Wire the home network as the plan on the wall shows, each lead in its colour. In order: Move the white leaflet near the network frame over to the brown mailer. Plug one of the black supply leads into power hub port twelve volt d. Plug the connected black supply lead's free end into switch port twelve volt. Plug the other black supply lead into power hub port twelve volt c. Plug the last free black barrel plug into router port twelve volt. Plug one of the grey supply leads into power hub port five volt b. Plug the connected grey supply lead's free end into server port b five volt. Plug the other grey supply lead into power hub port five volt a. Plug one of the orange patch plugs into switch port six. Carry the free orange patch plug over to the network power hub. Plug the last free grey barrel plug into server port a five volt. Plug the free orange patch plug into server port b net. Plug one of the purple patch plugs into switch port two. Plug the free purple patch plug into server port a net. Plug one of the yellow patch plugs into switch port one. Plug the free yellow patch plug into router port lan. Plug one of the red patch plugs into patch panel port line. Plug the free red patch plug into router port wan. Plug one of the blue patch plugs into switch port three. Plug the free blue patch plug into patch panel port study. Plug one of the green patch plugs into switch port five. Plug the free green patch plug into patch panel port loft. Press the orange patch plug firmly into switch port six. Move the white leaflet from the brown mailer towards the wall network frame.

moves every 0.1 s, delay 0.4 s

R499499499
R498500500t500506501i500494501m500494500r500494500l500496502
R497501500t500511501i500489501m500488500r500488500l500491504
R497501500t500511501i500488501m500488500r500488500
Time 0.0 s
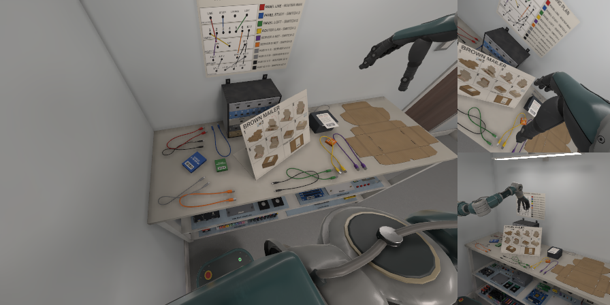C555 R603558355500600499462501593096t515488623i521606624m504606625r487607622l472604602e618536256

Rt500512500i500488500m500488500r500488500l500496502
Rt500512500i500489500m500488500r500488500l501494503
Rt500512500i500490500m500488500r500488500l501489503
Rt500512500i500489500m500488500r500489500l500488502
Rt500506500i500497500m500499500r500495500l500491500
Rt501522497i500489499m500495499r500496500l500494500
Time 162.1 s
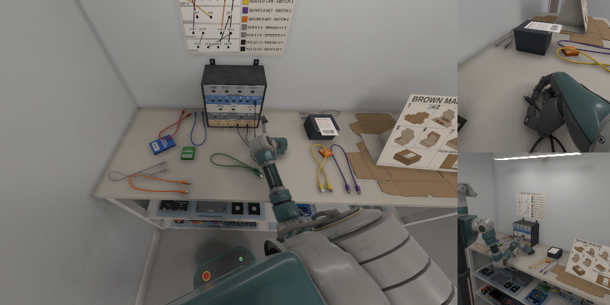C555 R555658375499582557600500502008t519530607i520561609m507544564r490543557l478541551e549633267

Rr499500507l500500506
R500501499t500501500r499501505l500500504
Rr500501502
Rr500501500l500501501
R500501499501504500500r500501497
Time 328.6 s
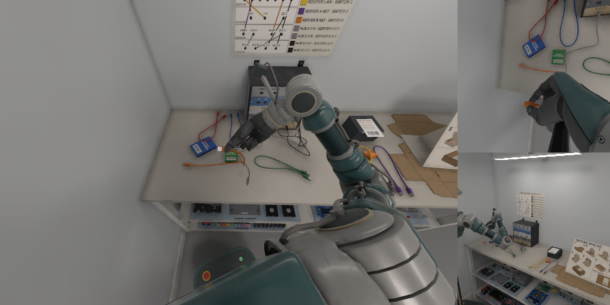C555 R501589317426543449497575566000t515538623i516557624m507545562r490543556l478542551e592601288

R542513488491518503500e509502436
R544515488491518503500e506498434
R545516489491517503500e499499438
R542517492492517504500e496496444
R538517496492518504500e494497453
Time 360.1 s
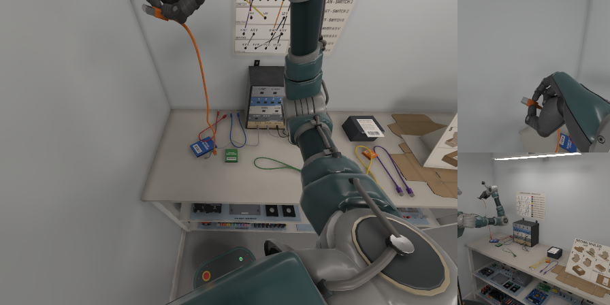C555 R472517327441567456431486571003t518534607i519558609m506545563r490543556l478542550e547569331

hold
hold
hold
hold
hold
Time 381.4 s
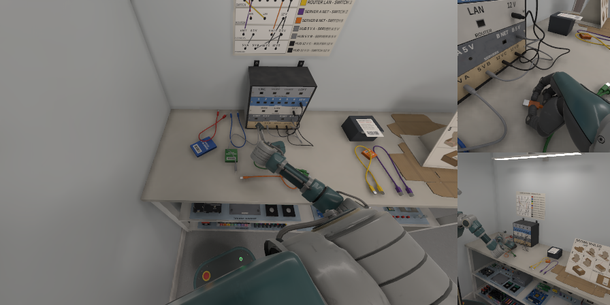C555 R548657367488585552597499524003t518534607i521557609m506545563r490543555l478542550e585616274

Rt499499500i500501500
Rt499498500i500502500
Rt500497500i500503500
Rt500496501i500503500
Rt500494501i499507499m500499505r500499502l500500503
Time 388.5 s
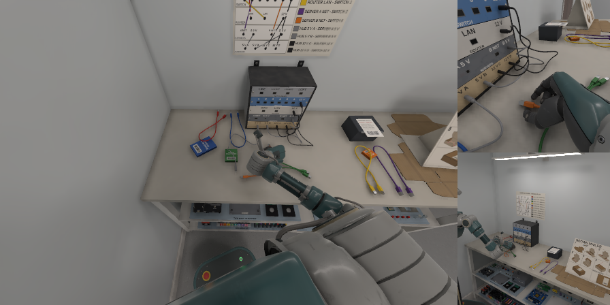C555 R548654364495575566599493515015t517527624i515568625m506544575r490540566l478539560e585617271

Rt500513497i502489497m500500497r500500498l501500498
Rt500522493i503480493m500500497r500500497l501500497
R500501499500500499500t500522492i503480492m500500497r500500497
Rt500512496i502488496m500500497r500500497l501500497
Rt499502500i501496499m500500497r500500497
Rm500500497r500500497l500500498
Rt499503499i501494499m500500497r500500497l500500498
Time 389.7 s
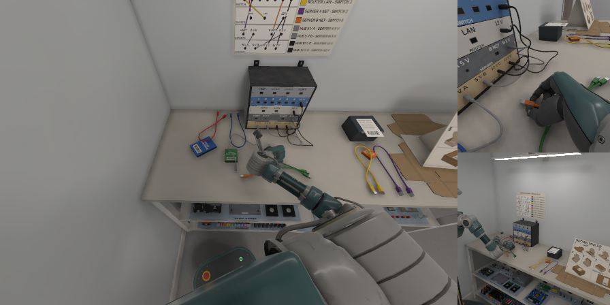C555 R548654363496575566599492515000t517538622i516559624m507544567r491540559l479539554e584618271

R500485499t500507498r499501499
R500488499i501492498r500502499l500501499
R500492499t500507498
hold
R499499499
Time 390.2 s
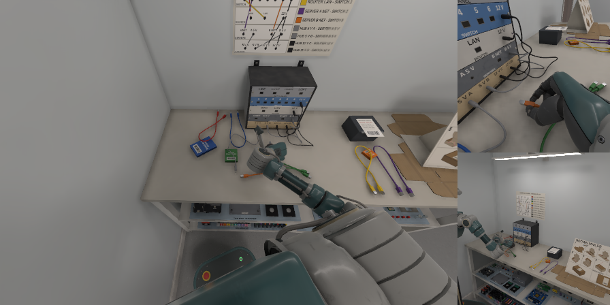C555 R549649364496575566599492515000t516537623i516559624m507545563r490541557l478541552e585617271

Rt500508498i502491497
Ri502490496
R501494499499501505500t500511496i502487495
R502488500498503510500t500512496
R504482500497505515500e506495500
R506480500497505517500
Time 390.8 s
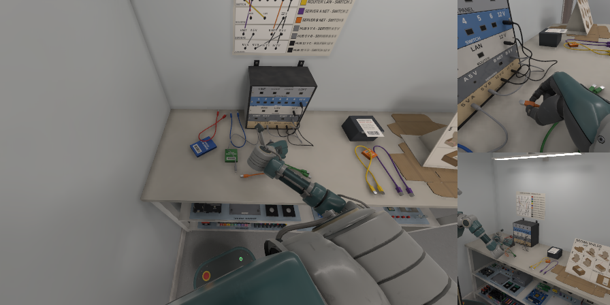C555 R549646364496575566599492515000t516538623i516559625m507545562r490543556l478542551e586616272

R507478501497505518500
R507479501496505518500
R506479501496506518500
R506479501497506518500e500500501
R507480501497506518500
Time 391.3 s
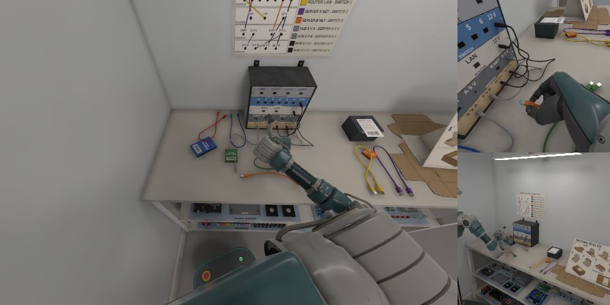C555 R550640364485576564599511509000t516538623i516558624m507545562r490543556l478542551e587615272

R509481502497505518500
R509483502497505518500
R510484503497505518500
R511486503498503518500
R511488503500501519500
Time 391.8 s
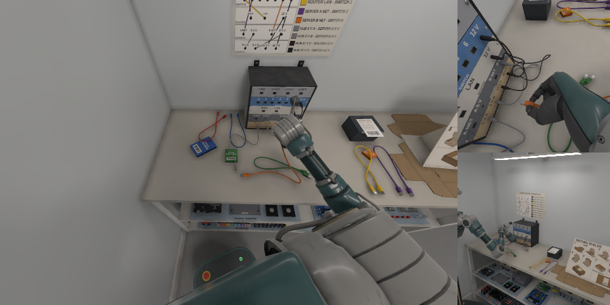C555 R553630365468572562591542498000t516538623i516558624m507545562r490543556l478542551e587615272

R512489503502501520500e497505494
R513490503502501520500
R512492503501501517500
R508494502500500513500
R506495501500500511500
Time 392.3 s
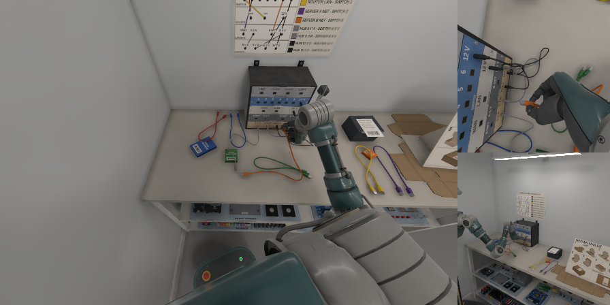C555 R558622367450561561572569491000t516538623i516558624m507545562r490543556l478542551e584617272

R507495501500501511500
R507496501501501511500
R507497502500501510500
R507496502500501510500
R507496502500501511500
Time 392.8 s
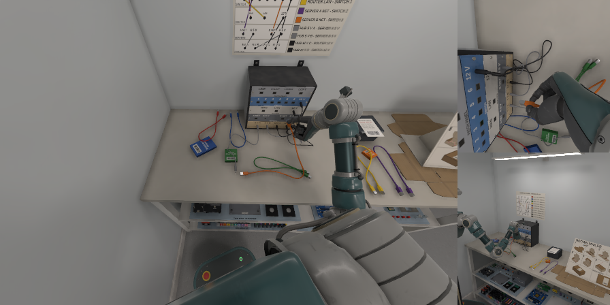C555 R562617369435543563549586491000t516538623i516558624m507545562r490543556l478542551e582619271

R507496501500501511500
R506496501500501511500
R506496501500501511500
R506496502500501511500
R506497501500501510500
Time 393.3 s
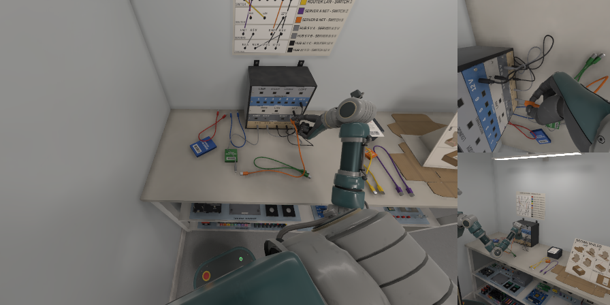C555 R566615371429530564532594490000t516538623i516558624m507545562r490543556l478542551e579620273

R505497501500501510500
R503498500500501511500e502498500
R503498501500501511500e508496496
R505497505500501511500
R506496511500502512500
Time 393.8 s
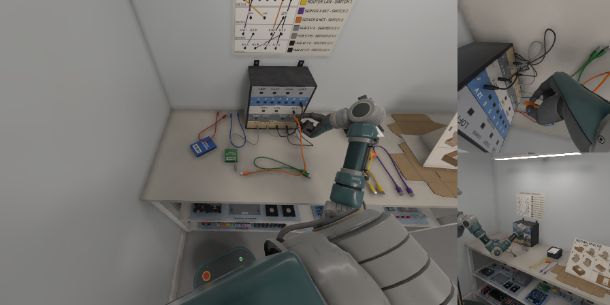C555 R570613372426516565513599490000t516538623i516558624m507545562r490543556l478542551e577621275

R502498517499501509500
R497502520499501505500
R494503519
R494503514499501501500
R496501507499500500500
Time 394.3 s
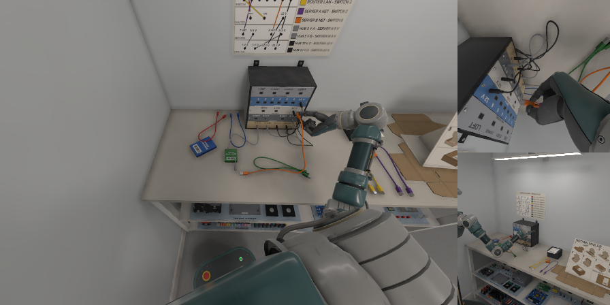C555 R572611375426501567492599490000t516538623i516558624m507545562r490543556l478542551e578620277

hold
R500499499
hold
hold
R501499502502501501500
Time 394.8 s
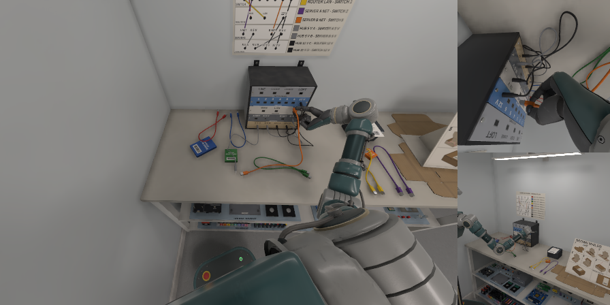C555 R571613383426499567487598488000t516538623i516558624m507545562r490543556l478542551e577617283

R502500506505502501500
R503501508507502501500
R503500508507502501500
R502500506505502501500
R501499502
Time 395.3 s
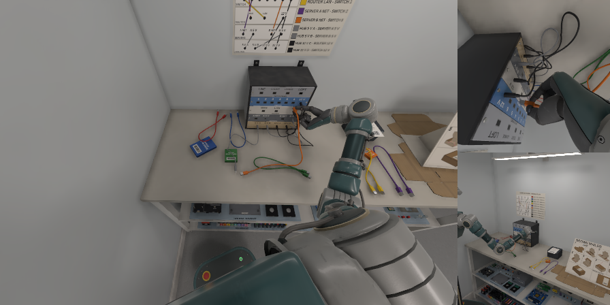C555 R571613384427497568487599489000t516538623i516558624m507545562r490543556l478542551e577617283

hold
hold
hold
hold
hold
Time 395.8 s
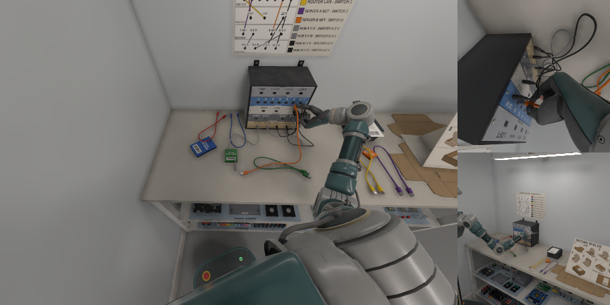C555 R572613388429491569485599498000t516538623i516558624m507545562r490543556l478542551e575618284

R499498499501500500500
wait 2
R499498500500499500500
R499498501
R499499502500499500500
R499499503
R499499504499500500500
R499498503497500500500
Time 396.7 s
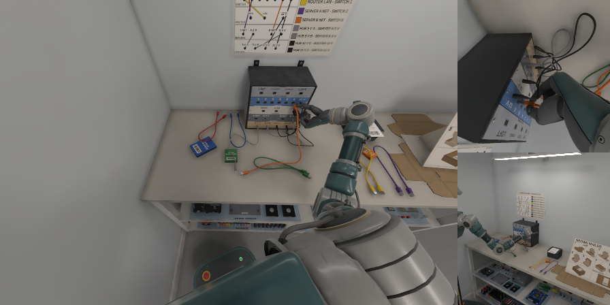C555 R572613388428490569485599498000t516538623i516558624m507545562r490543556l478542551e575618284

R499498502
R500499501t502515494i503484494
Rt502518493i503481493
Rt503521491i504478490
Rt503523489i505474488
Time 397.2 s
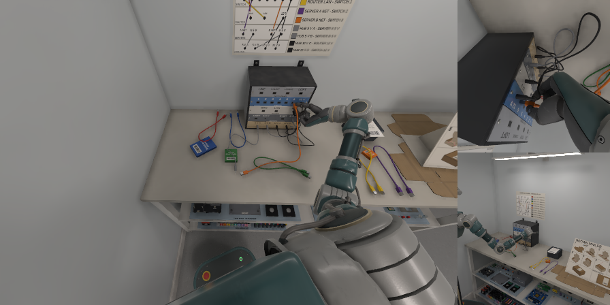C555 R572613390428492569485599496000t515538623i516559624m507545562r490543556l478542551e575616286

Rt503524489i505472487
Rt504527486i505469484
hold
R499498498
R499498495
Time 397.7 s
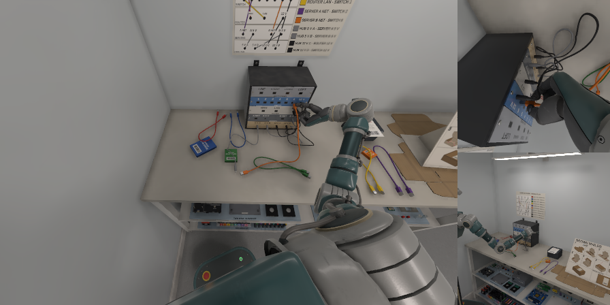C555 R572613390428492569485599495000t515540623i517559625m507545562r490543556l478542551e576616287

R499499492
R499499491t503521491i504475489
Rt502513496i503483494m500501499r500501499l500501499
Rt502511497i502485495
hold
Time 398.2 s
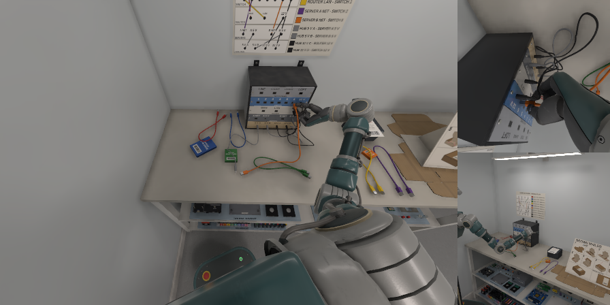C555 R572613389428492569485599495000t515541622i516559625m507545562r490543556l478542551e576616286

Ri501484494m500499501
hold
hold
hold
hold
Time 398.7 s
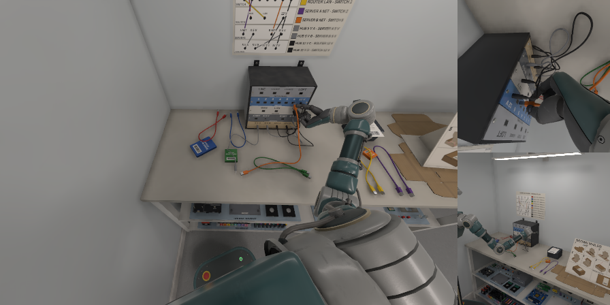C555 R572613388428492569485599496000t515539624i517559625m507546561r490544555l478543550e575617284

R498499500497500498500
R498499501495501496500
R498499503496501496500
R499499503498501498500
R499498504498500500500
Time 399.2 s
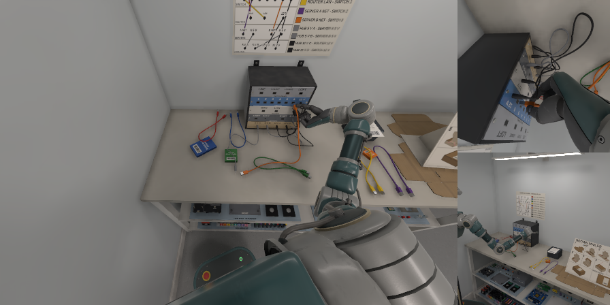C555 R572613388428492569485599496000t515539624i516559625m507545562r490544555l478543550e575617284

R500498503497500500500
R500498502
hold
R499499499t502515494i503483494r500500501l501499501
Rt503518493i504480492
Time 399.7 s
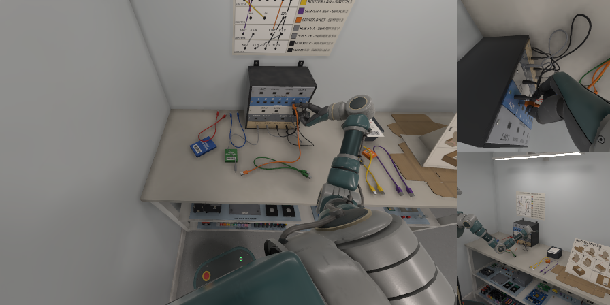C555 R572613390428499570489599490000t515539624i516559625m507545562r490544555l478543550e577615286

Rt503521491i505476490
Rt503523490i504474488
Rt503525489i504472487
Rt503519492i504478491
Rt502514495i503483494r499500499
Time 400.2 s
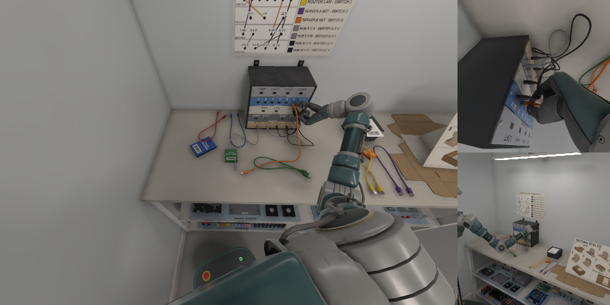C555 R572613390428501570489599488000t515540624i517559626m507545562r490544556l478542551e577614288

Rt503517493i502479491
R500498501500500500500t503521491i502475489
R499499502499501500500t503524489i504472487
R499499502t503521491i504476489
R499498503499501500500t504524489i504473487
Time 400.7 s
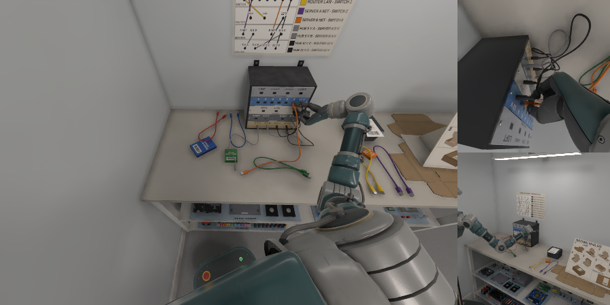C555 R572613390428501570489599488000t515540624i518559626m507545562r490544556l478542551e577614287

R499498503t504527487i504470485
R499498503499500500500t505530485i505467483
hold
hold
hold
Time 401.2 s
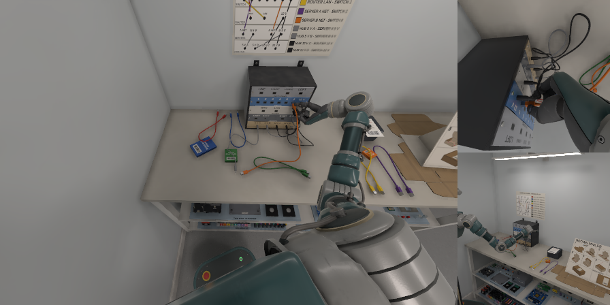C555 R572613391429502570489598486000t514540623i517559626m507545562r489543556l478542551e577614289

hold
hold
hold
R497498499500503501500
R496498497499506501500
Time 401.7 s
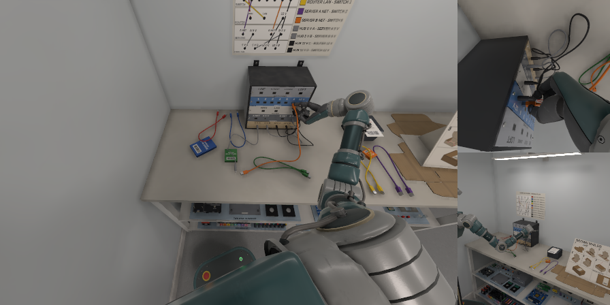C555 R572613392429503570489598485000t513541623i516559626m507545562r489543556l478542551e577613289

R497498497
R499498499499502500500
hold
R499499501499500500500
R499498503498500500500
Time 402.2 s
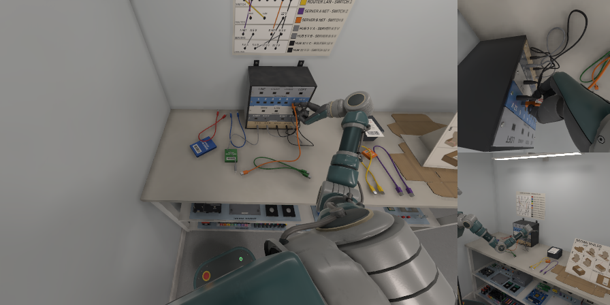C555 R571613391432503573487598484000t513541623i516559626m507545562r489543556l478542551e577615288

R499497503497500500500
R499497503
hold
hold
hold
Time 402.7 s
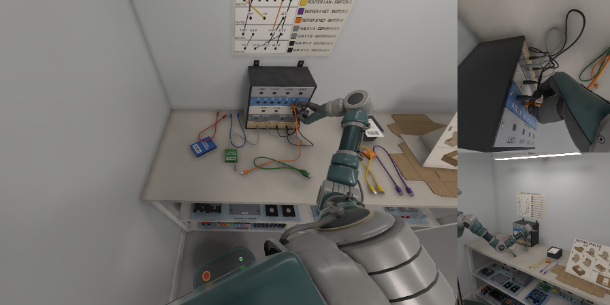C555 R572613392432505574487597481000t513541623i516559626m507545562r489543556l478542551e577614289

hold
R499499499i506467483r500500501
R499499498501501500500t505520491i504475489m500500502r500498502l500499501
R498499497503506498500t503505498i501489496m500499504r501496504l501499503
R497500497505512495500t502496501i500498500m500499507r500499506l501498507
R496500497506515494500t502495501i500499500r500499506e491516481
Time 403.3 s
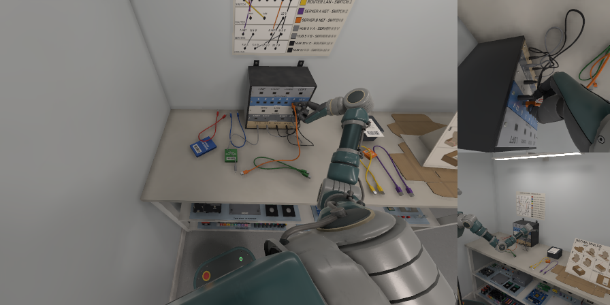C555 R572613392432506573487597480000t513541623i516559626m507545562r489543556l478542551e577613290

R497501497506516494500t502496501r500500505
R497501497506516494500m500500502r500500504l500500502
R497501497505516494500t500499500i500497499m500500502r500500505
R496501497505515494500m499500502l500500501
R496501497506514494500t500498500i500500499m499500502
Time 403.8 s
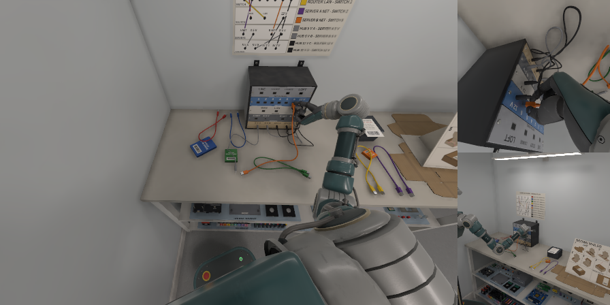C555 R571613391446505584491599488001t515536624i516560626m507544569r490540563l479539558e574618284

R497500498504510496500t500497500i500502499m500500502
Ri500503499m500500502
hold
R499500498r500501500
R499500492i500501501
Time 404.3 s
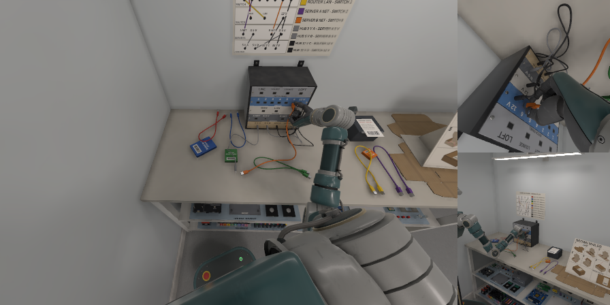C555 R571613391469501595500600499003t515534624i516560625m506544573r490540568l479539559e567626276

R499500487t500503500r500501499
R499499489t500505500i500497501r500500499
Rt500505500i500495500r500500499
Rt500505500i500494500
R499500499t500504500i501494500
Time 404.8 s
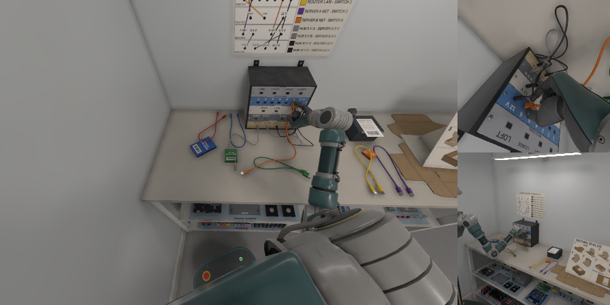C555 R571614389471501596500600499006t515532624i516562625m506544574r490540568l479539559e565627274

Rt500501499i501498499
Rt501509497i502490496m500500499r500500498l500500499
R499499502m500500498
R500499504i501491498r500500498l500500499
R500499506m500500498r500500498l501500499
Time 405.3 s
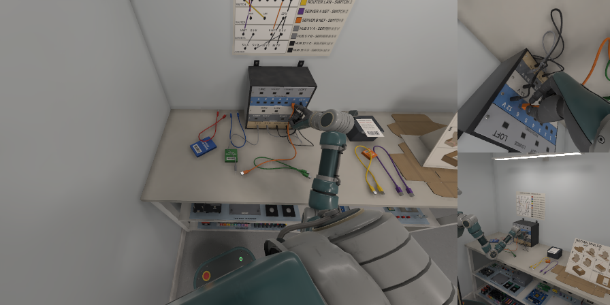C555 R571614388471501596500600499000t515537625i516557626m506544574r490540567l479539559e565627273

R500499507500500500500t501507498
R499498508499500500500
R497498507t501507498i501494498l500500499
R496498505499500500500t500508497i501493497m500500499r500500499
R495498504499500500500t500509497i501492497
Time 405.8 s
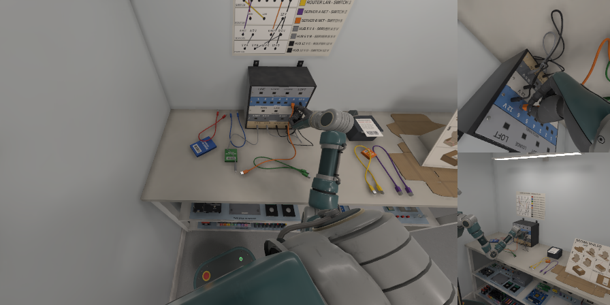C555 R571614389471501596500600499000t515540624i517552625m506544572r490540564l479539558e565627274

R495499504498500500500t500510496i501491496
R495500505t501511496i502490496m500500499r500500499l500501499
R496500506499499500500t501512496i502489496
R497499506t501513495i502488495
R498499506499500500500t500514495i502487494m500500499r500501499
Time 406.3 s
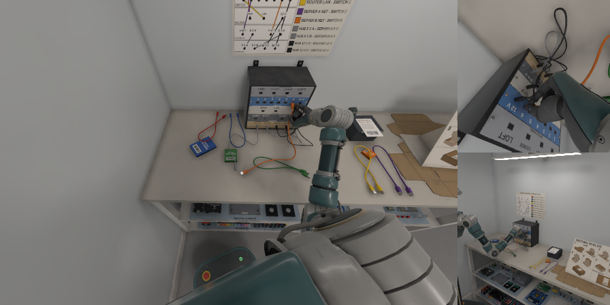C555 R571614391472503596500600497000t516541624i517552625m506544570r490540563l479539557e565626276

R497498505499500500500t500515494i502486493
R495499504t500516494i502485493l501500499
R493499503t501517493i503484492m500500499r500500499
R493500500502499500500t501518493i503483492
R494500498504499500500t500519492i503482491
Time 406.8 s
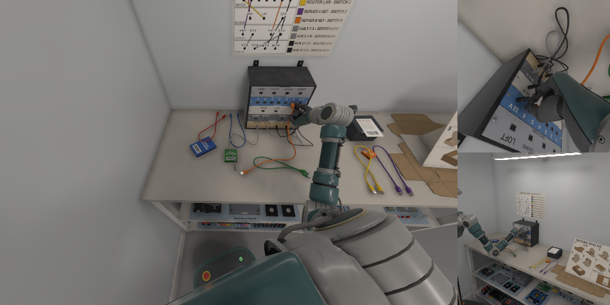C555 R572614392472505596500600495000t517542623i518551625m506544569r490541562l478540556e566625278

R495501495504500500500i503481490r500500499
R495500494503500500500t500520491i503480490
Rt500513494i502487494m500500501r500500501l500500501
R495499496t498499499i499501499m500500504r500499503l500500502
Rt497489501i498510501m500500506r500499505l500500503
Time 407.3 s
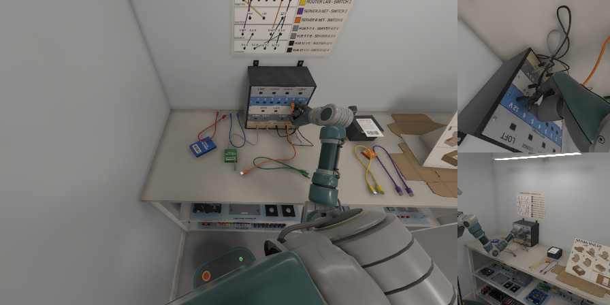C555 R571614392472502596500600498000t518543623i517552625m506544568r490541561l479540555e565626277

Rt497488501i498511501r500499505l500500503
Ri497512501
Ri497511501
Rt500499500i499504500r499501501l500499501
R500500498i500499500
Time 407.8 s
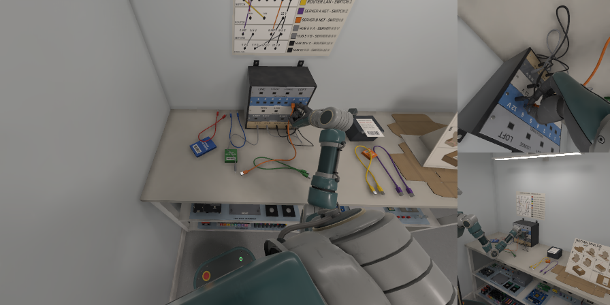C555 R571613390472500596500600500000t516536624i517555624m506544573r490540564l479540557e564627275

R502499491e505501493
R503499482
R503499476
R503499477
R502499485r501500499
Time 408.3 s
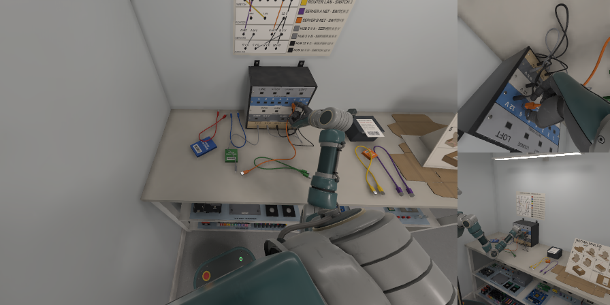C555 R571614390471500596500600500009t515530624i515565625m506544574r490540567l478539559e565627275

hold
hold
R499499499
hold
hold
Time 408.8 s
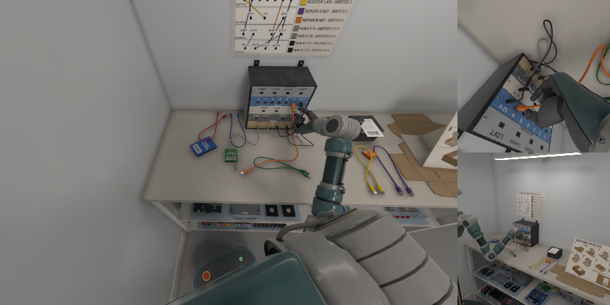C555 R573613381471500596500600500009t515530624i515564625m506544574r490540567l478539560e566629267

hold
R496500505
R493500511
R492499513
R495499511
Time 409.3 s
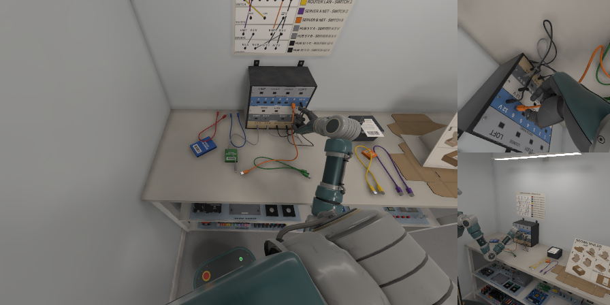C555 R573613381471500596500600500009t515530624i515564625m506544574r490540566l478539560e566629267

R497499506
Rr499500500
hold
Rt500502500i500498500
Rt500504500i500496500
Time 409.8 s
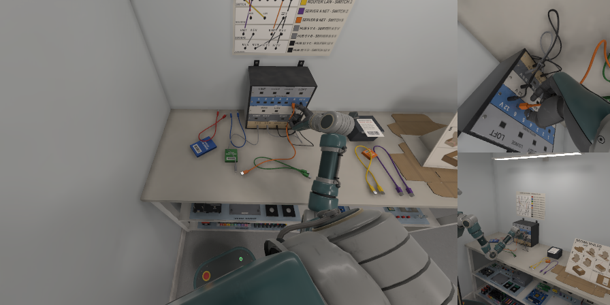C555 R570614387471500596500600500009t515530624i515564625m506544574r490540566l478539560e565628271

Rt500504500
Rt500504500i501496500
Rt500504500i501496500
Rt500504500i501496500
Rt500504500i500496500
Rt500504500i500496500
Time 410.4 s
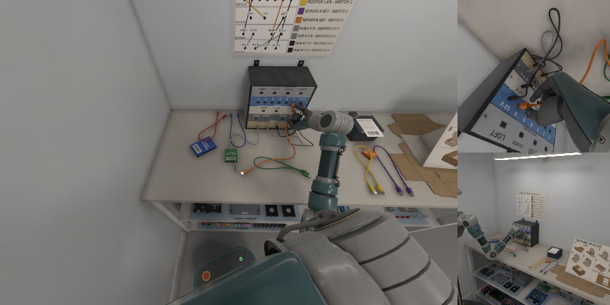C555 R570614387471500596500600500003t515534624i516560625m506544574r490540566l478539560e564628272

Rt500504500i500496500
Rt500504500i501495500
Rt500505500i501495499
Rt500506500i501494499
Rt500506499i500494498
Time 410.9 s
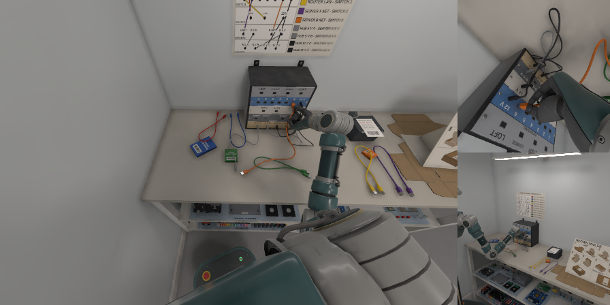C555 R570614387471500596500600500000t515540624i516555626m506544574r490540566l478539560e564628272

Rt502510496i502489496r500500499
Rt504529487i506471486m500500497r500500497l501501498
Rt507544474i510458472
Rt508548471i510456468m500500497r500500497l501500497
R500498500t510547471m500500497r500500497l501500498
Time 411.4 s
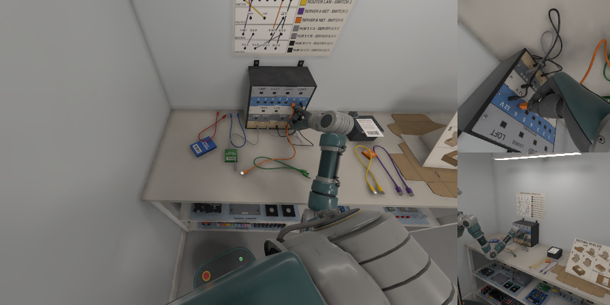C555 R570614387471500596500600500000t514542625i516552626m506544574r490540566l478539560e564628272

R501497500m500500497l501500498
R501497502m500500497r500500497l500500498
R501497504m500500497l500500498
R500498505m500500497r500501497l500500498
R500498506500500500500m500500497r500501497l500501498
